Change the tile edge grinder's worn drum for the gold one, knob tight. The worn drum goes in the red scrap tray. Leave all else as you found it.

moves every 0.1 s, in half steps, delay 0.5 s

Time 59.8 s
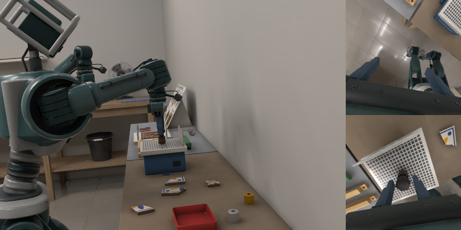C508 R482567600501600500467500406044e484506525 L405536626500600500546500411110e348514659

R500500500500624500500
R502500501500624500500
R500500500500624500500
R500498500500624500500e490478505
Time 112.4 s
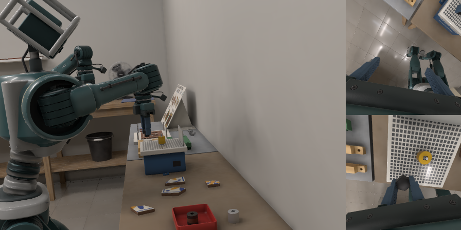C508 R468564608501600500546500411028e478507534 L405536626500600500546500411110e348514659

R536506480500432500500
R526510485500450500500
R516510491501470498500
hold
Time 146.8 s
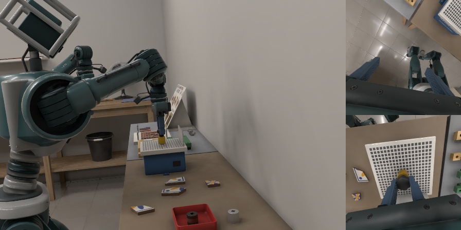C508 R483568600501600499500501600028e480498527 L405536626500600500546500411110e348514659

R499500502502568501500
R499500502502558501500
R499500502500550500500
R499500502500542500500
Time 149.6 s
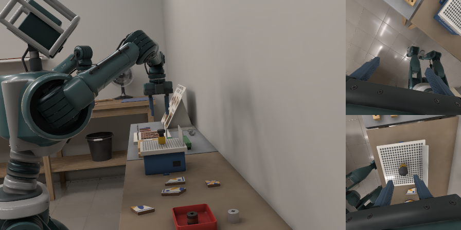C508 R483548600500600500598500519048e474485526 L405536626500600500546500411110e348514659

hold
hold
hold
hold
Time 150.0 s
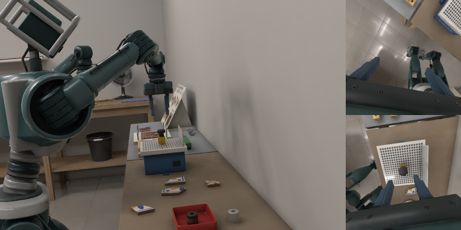C508 R482548600500600500598500519048e474485526 L405536626500600500546500411110e348514659

hold
hold
hold
hold
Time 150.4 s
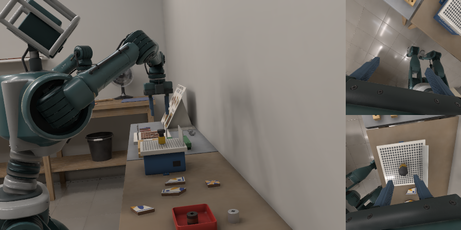C508 R482548600500600500598500519048e474485526 L405536626500600500546500411110e348514659

done
